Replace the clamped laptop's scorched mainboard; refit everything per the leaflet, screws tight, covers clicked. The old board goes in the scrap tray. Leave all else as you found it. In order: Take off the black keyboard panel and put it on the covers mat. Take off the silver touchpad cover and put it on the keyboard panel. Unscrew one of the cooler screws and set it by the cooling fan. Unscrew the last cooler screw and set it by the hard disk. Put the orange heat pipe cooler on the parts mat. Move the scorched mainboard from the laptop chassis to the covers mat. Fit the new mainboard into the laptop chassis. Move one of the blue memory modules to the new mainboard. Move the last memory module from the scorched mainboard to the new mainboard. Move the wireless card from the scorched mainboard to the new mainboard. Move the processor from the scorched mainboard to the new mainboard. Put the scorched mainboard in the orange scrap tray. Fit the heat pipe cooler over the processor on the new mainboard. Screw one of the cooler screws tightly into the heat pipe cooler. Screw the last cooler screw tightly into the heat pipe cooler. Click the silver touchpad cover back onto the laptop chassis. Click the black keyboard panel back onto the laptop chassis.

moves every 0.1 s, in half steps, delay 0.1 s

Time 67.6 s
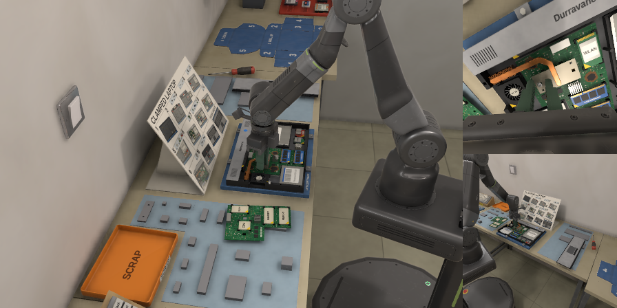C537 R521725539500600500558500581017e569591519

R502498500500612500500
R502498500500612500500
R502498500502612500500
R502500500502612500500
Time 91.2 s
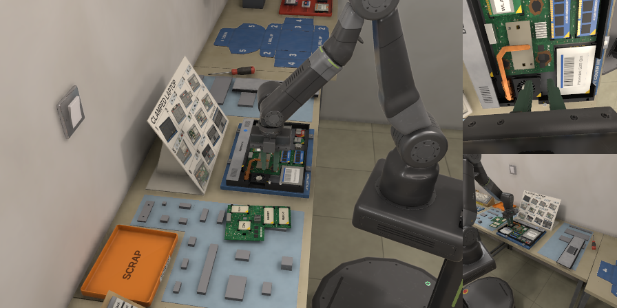C537 R525721533500600499599500484034e577587515

R482510540
R492506518502500500500
hold
hold
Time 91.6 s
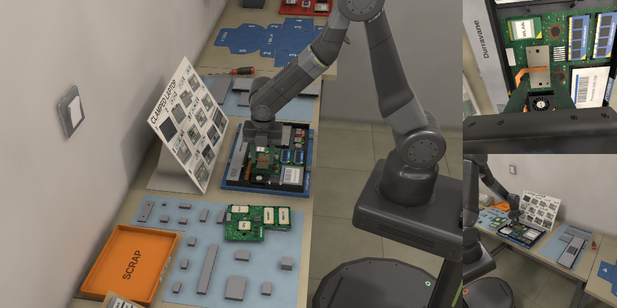C537 R521723540500600500599500484042e571589520

hold
R502508500
R502516500500502500500
R502518500
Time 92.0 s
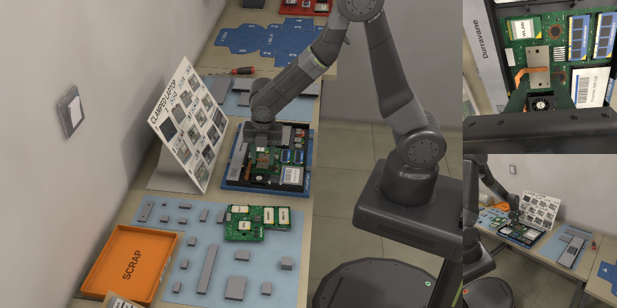C537 R521724540500600500599500483042e571590519

R502516500
R502510500
hold
hold
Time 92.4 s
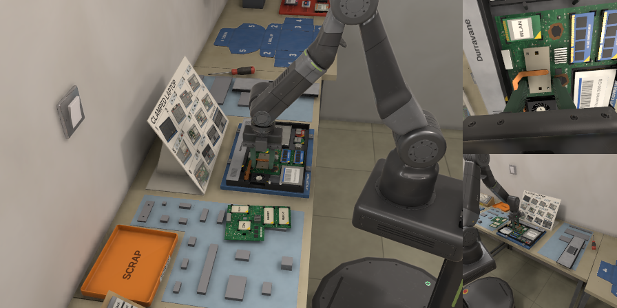C537 R521727540500600500599500483042e568591520

R502498500500500500460
R502498500500500500460
R502498500500500502460
hold
R502498500500500500462
hold
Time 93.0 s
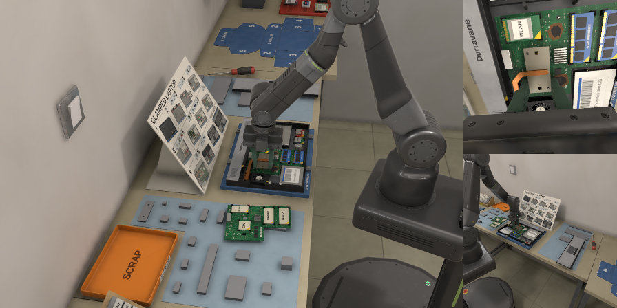C537 R521727540500600500599500483035e568591520

hold
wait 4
R502490500
R502480500
R502470498
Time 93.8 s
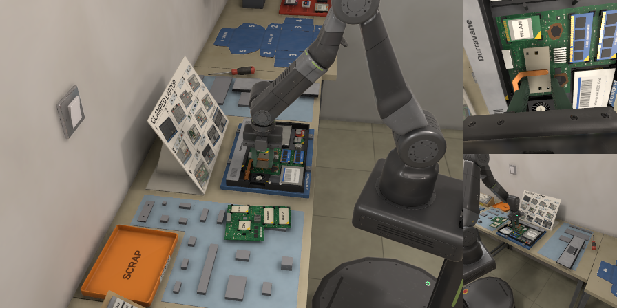C537 R521725540500600500599500483035e570590520

R502466492
R504466468
R508468440
R512480414
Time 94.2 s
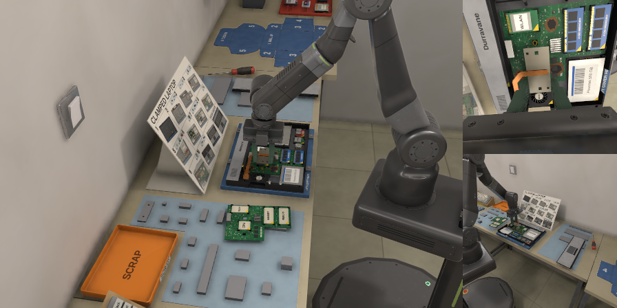C537 R521719535500600500598500483035e574588518

R512492402
R512498398
R512500396
R512500396
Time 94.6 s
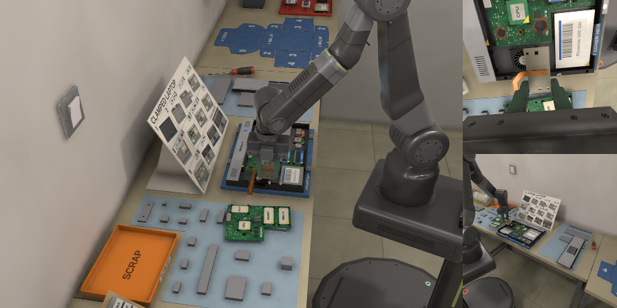C537 R524717514500600501599500483035e580585509

R512500396
R512500398
R512500398
R512498396
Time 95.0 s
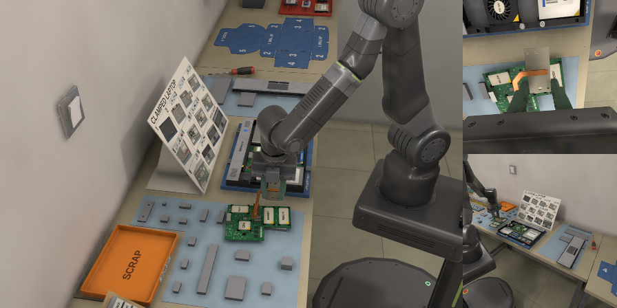C537 R526717489500600501599500483035e583586497

R512498396
R512500396
R510500398
R512500398
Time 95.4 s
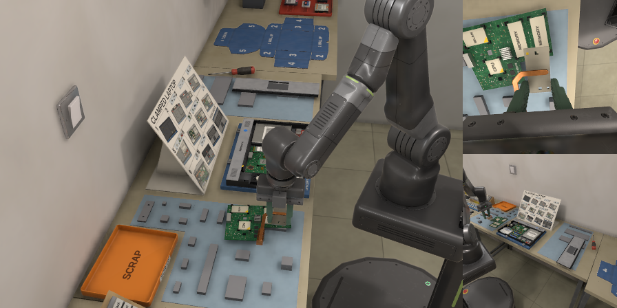C537 R529717469500600501599500483035e584587490

R512502400
R510514410
R508530426
R504536456
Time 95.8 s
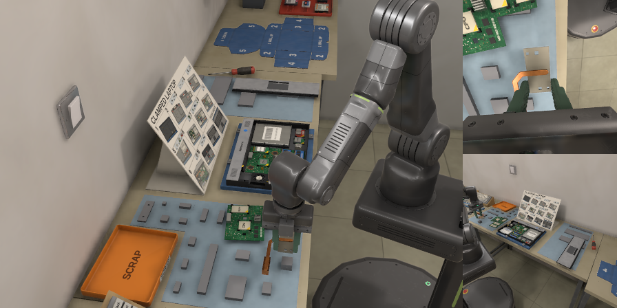C537 R531720449500600501599500483035e584590479

R502532482
R502520498
hold
hold
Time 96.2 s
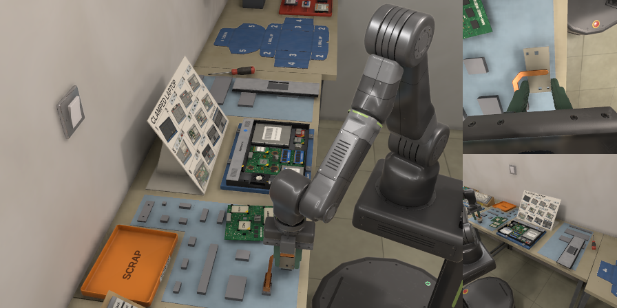C537 R531726444500600500599500483035e581594473

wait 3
R500498502
hold
R500498502
hold
hold
R500506502
R500512502
R500514502
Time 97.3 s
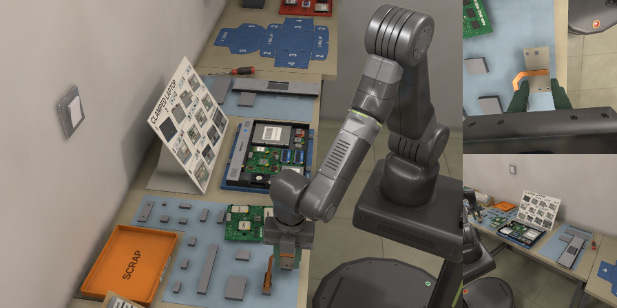C537 R531726445500600500599500483035e581594473

R502512502
R502508502
hold
hold
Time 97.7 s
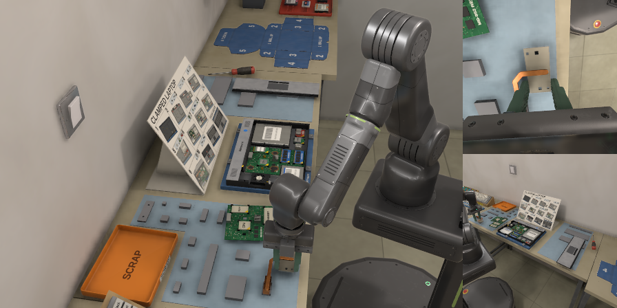C537 R531729445500600500598500483035e580595471

hold
R502498502500500500510
R502498502500500500507
hold
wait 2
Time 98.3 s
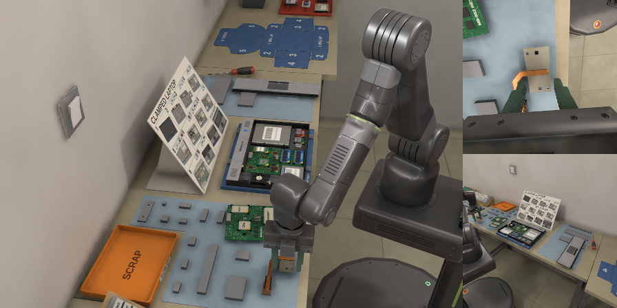C537 R531729445500600500599500483045e580595471

hold
hold
hold
hold
R500484502
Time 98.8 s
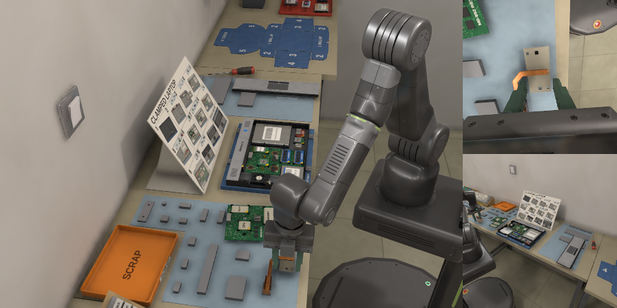C537 R531728445500600500599500483042e580595471

R500468508500502500500
R500458536500514500500
R502460566500528500487
R502472590500538500500
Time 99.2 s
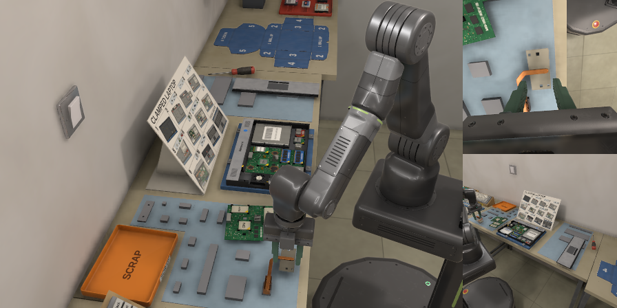C537 R531722450500600500597500476042e583590479

R502488606500544500500
R500498612500548500500
R500500612500548500500
R500498610502546500500
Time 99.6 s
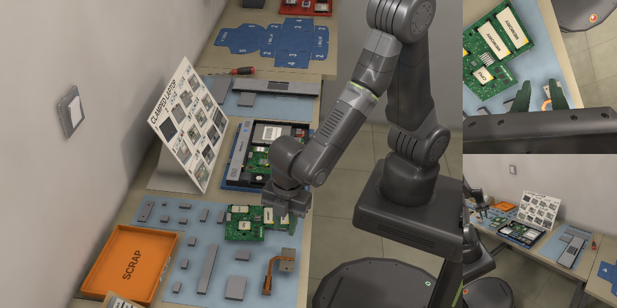C537 R531719469500600500586500449029e584587488

R502498610502546500500
R502500612502548500500
R502500612502548500500
R500498612500546500500
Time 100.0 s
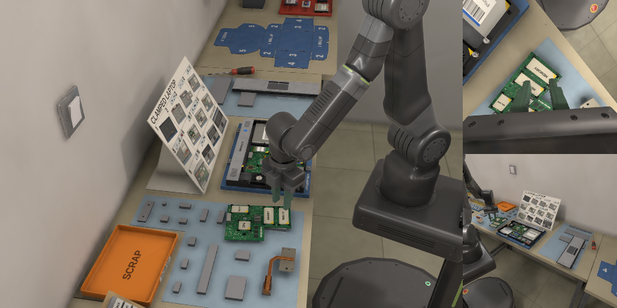C537 R531719493500600500563499422029e584585499

R502498612500546502500
R502500612502548500500
R500500610502548500500
R498500610502546500500
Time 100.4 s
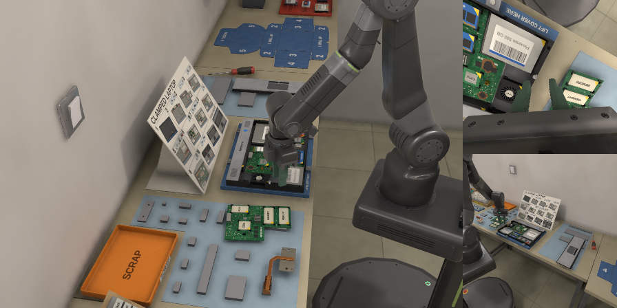C537 R531719517500600499532499405029e583584509

R500500610502546500500
R502504604502544500500
R500508592502538500500
R498512566502526500500
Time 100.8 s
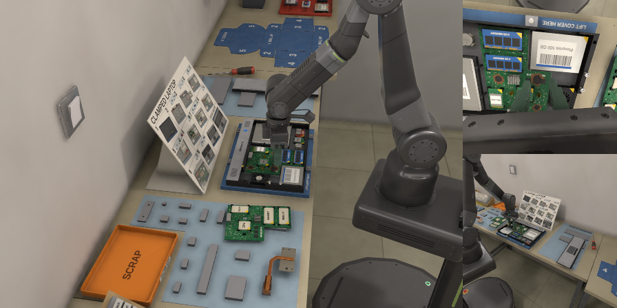C537 R531720543500600499494499400029e579586522

R500516540502516500500
R500510518502508500500
hold
hold
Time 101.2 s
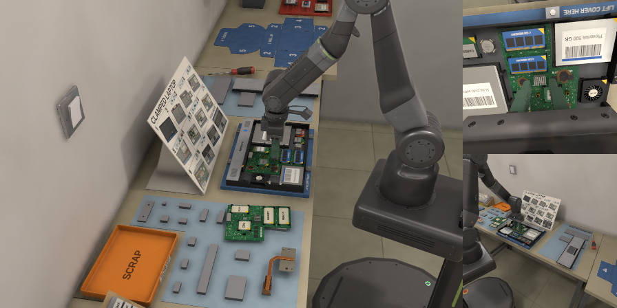C537 R531723550500600500483500401029e576587524

hold
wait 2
R502500498
hold
hold
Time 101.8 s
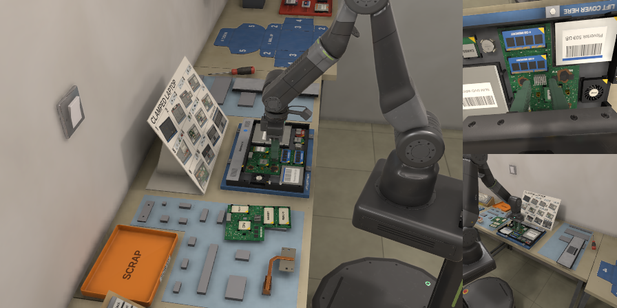C537 R531723550500600500483500401029e576587524

hold
R502510500500498500500
R502520500
R502522500500498500500
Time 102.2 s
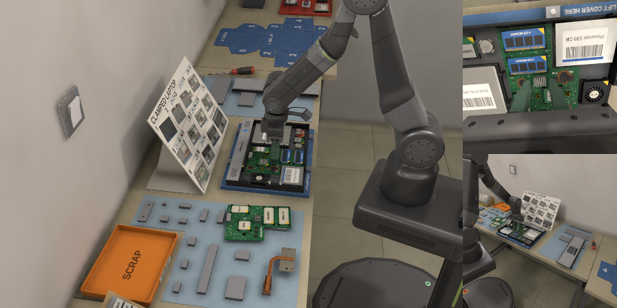C537 R531724550500600500484500401029e575588524

R502520500
hold
hold
hold
